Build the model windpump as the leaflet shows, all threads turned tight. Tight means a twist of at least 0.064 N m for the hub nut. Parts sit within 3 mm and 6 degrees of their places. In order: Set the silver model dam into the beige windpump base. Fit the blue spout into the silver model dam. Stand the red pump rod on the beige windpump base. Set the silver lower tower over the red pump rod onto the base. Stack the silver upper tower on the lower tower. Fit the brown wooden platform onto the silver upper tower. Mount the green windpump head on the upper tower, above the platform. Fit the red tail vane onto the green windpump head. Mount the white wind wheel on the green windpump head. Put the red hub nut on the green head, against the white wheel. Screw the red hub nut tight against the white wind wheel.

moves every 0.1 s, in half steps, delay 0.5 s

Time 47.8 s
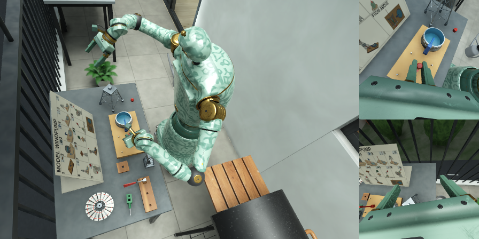C556 R427709459440569460444500583103e475702545 L483758381460576552579500561013e567739324

R529532494501490498500 L516474482498500501500
R543544496502482499500 L520466477
R552550495503476497500 L521462473500498500500
R558554494504470495500 L518462468500490500500
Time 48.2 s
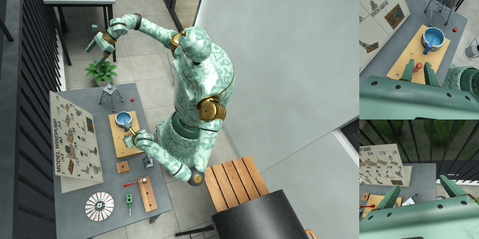C556 R427709459440569460444500583103e475702545 L483758381461576552579500561027e568739324

R559554493506468495500 L513464464500482500500
R557556492506468495500 L509464463502474501500
R549558490506468493500 L505468462502468501500
R539560487506472495500 L503472463500466500500
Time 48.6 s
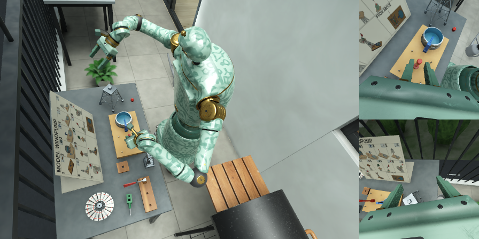C556 R432715458444571456438500578087e477705548 L485753377460576551579501561027e570735322

R530560484503478497500 L501476463499466502500
R520550483503484497500 L500478465499466502500
R510536486502490499500 L498480466500464500500
R502520492 L498480466500464500500
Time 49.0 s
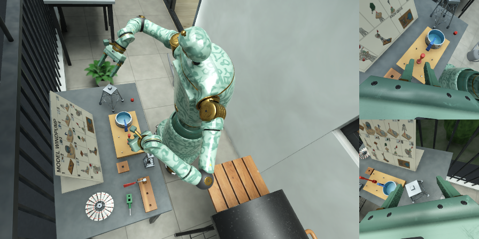C556 R445727457458574447422499562087e482710553 L488745370454576546571500570027e576730318

R501506498 L498482466499464502500e507496498
L500482466499464502500
L498482464499464502500
L499482462499466502500
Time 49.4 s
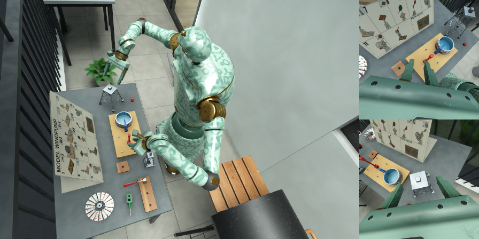C556 R451740454469577443412500548087e483714554 L489740362443575533551501586027e581726317

L499480460500466500500
L500478458500468500500
L501478461499470502500
L502480465499476502500
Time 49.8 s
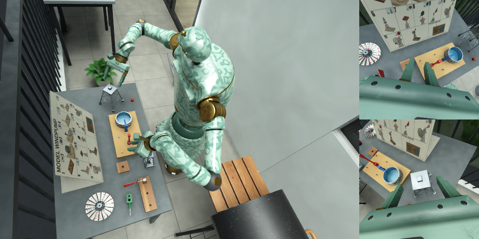C556 R452742452470577443411500546087e483716553 L488736354436575516525501597027e583725316

L502482471500484500500
L503490484
hold
hold
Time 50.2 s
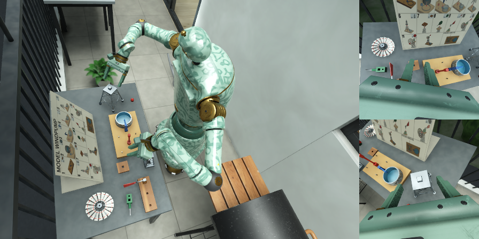C556 R452742452470577443411500546087e483716553 L488732346434575500500500600027e582722315

hold
hold
R497514495 L500498500
R495532488
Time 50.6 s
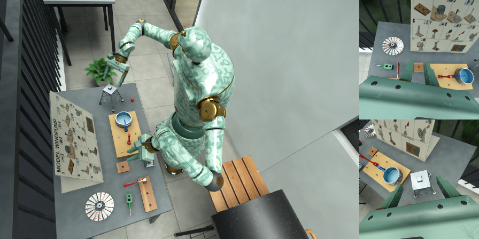C556 R452742452470577443411500546087e483716553 L488729340434574492487500599027e582719314

R493542481
R492540479500498500500
R493534483
R495522488
R497512495
hold
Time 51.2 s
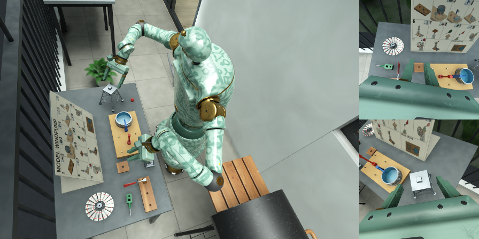C556 R451746451471577443411500546087e483717552 L488729339434574491488500599027e582719314

hold
R502498501500500500460
R502498501500500500460
R500498500500500500460
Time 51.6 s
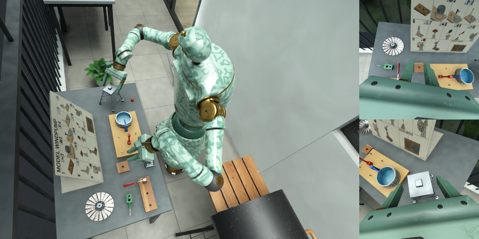C556 R449753447471577443411500545087e482722549 L488729339434574491488500599027e582719314

R500498500500500500490
R502498501499500502490
R502498501499500502490
hold
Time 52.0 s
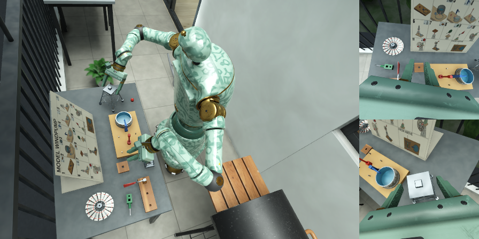C556 R449754447471577443411500545074e482722549 L488729339434574492488500599027e582719314

hold
hold
hold
R501476498
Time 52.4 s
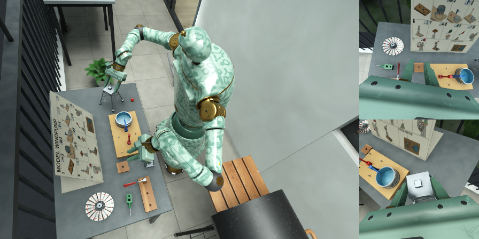C556 R449753447471577443411500545058e482722549 L488729339434574492488500599027e582719314

R503450497
R507424490500498500500
R510406482500494500500
R512396472500492500500
R517392465498490499500
R523394459498488499500
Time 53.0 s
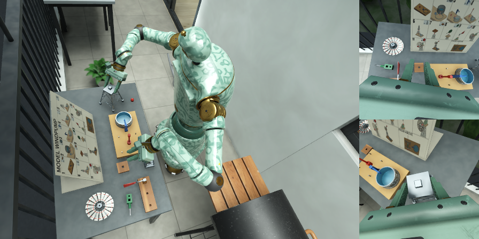C556 R449752447471577443411500545058e481721549 L488729340434574492488500599027e582719314

R527400452500484500500
R530406442500482500500
R533412433498480501500
R538422424498478501500
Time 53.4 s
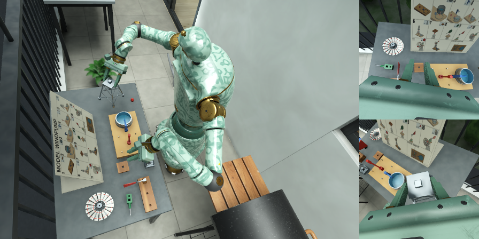C556 R451733443473577442409500542058e475714544 L488729340434574491488500599027e582719314

R542434416498476499500
R546448409498474499500
R548462404498470501500
R551480400499468502500
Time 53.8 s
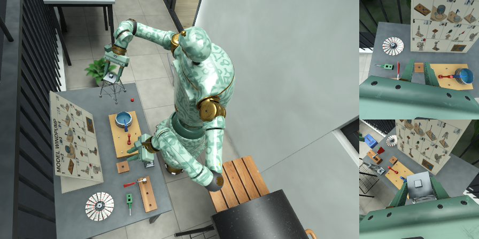C556 R456712433480577440405500532058e468703531 L488729340434574491488500599027e582719314

R551500398499468502500
R548522402498470499500
R547540407498470499500
R541562420498470499500
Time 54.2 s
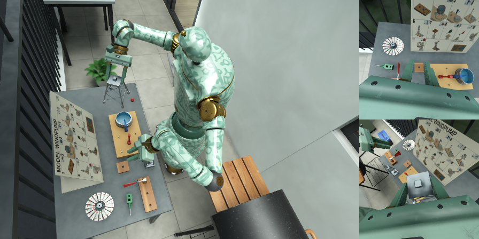C556 R465697415491577437401501514058e463693512 L488729339434574491488501599027e582719314

R532580434498474501500
R520590460498480499500
R510592480500488500500
R504584495500494500500
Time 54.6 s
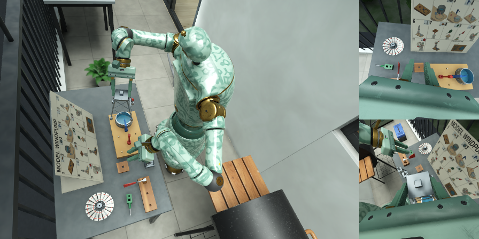C556 R476697393506577437400500490058e464690491 L488729339434574491488500599027e582719314

R502574501
R499570502e505552510
R499566502
R499558502
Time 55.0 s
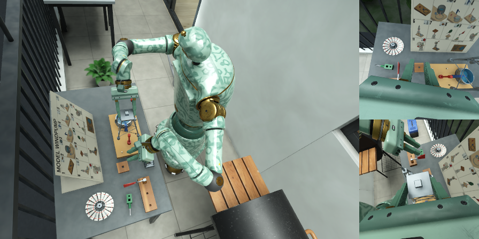C556 R483713379519577439404500471058e466699479 L488729339434574491488500599027e582719314

R501548502
R502526501
hold
hold
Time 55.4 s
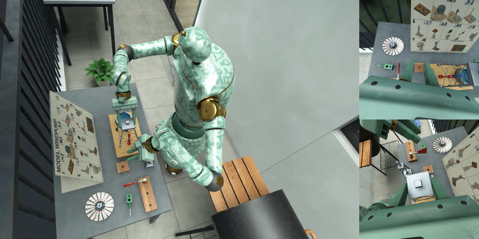C556 R484730378520577439405500469058e467710480 L488729339434574492488500599027e582719314

hold
hold
hold
hold
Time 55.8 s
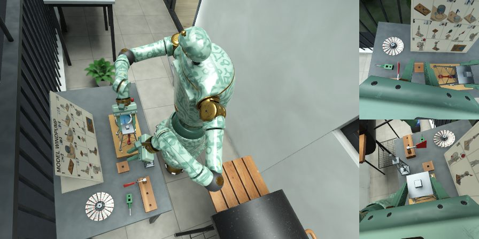C556 R484740378520577439405500469058e468717482 L488729339434575492488500599027e582719314

R508504500499500502500
R515510498
R513516498499498502500
R507516498
R504510499
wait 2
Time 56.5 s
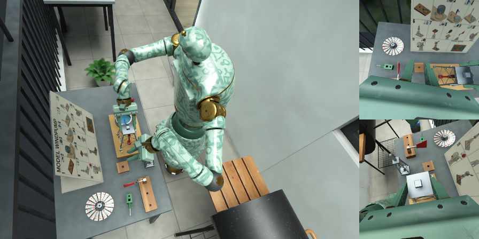C556 R485741378520577439405500469058e468717482 L488729339434574492488500599027e582719314

hold
R499500502
R499504502
R499508502
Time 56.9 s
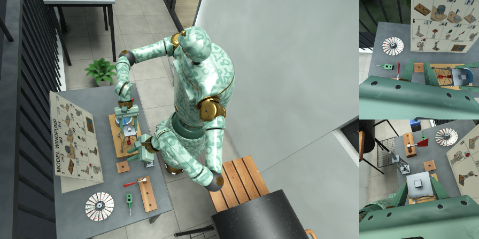C556 R486744377520577439405499468058e469719481 L488729339434574492488500599027e582719314

R502508501
R502508501
R502512501502502501500
R502518501
R500498500500500500500
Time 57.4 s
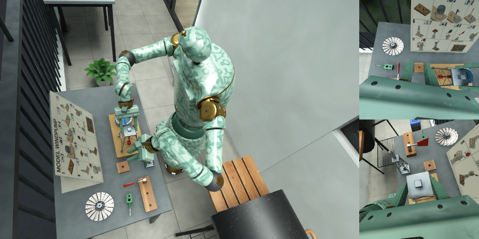C556 R486744378520577439405499468058e469719482 L488729339434574492488500599027e582719314

hold
R502494499500500500500
hold
hold
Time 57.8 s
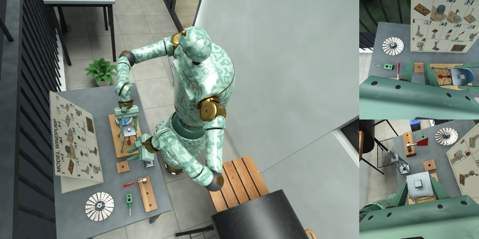C556 R486745378520576439405499468058e469720482 L488729340434574491488500599027e582719314

hold
hold
R502496501502500501500
R504494501
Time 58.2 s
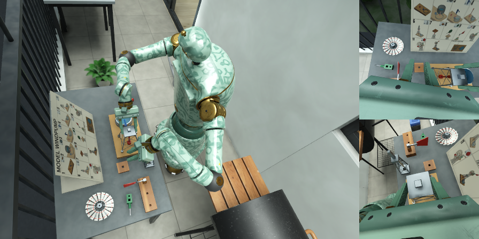C556 R486745378520577439405499468058e469720482 L488729339434574492488500599027e582719314

R506498502
R504504501
R502508501
R500512500
R500516500502500499500
R500498500500500500500
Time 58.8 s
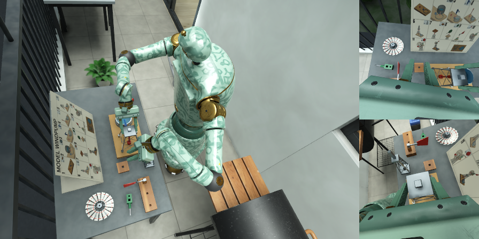C556 R486745378520577440405499468058e469719481 L488729339434574492488500599027e582719314

R500500500502500501500
hold
hold
hold
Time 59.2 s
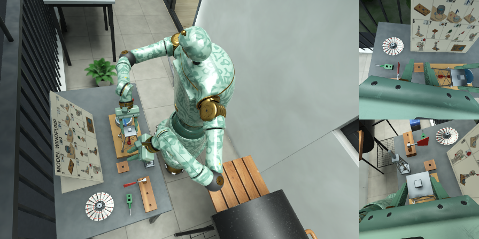C556 R487745378520577439405499468058e469720482 L488728340434574491488500599027e582719314

hold
R502498501
R499496502502500499500
hold
